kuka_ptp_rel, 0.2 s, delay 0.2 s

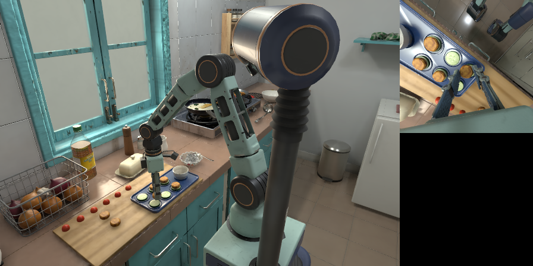R joints 10 21 13 119 -6 41 -47, 441 6 77, -1 0 -100, -80 60 1, 38. Torso joints 319. Base. Camera -209 618 750, 52 -74 -42, -82 -58 0

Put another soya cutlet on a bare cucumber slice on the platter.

PTP_REL {A1 0.03, A2 0.02, A3 -0.01, A4 -0.02, A5 0.02, A6 0.01, A7 -0.05}
GRIP(37.5)
